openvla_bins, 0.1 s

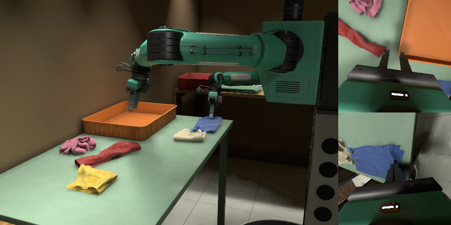R 223 20 1746, -16 97 -19, 21 22 95, 2. L -151 -25 1372, -24 91 34, 37 -24 90, 30. Base. Camera 489, -1 -97 -26

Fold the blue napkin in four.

129 127 133 118 129 131 8 128 128 128 128 128 128 70 128 128 128
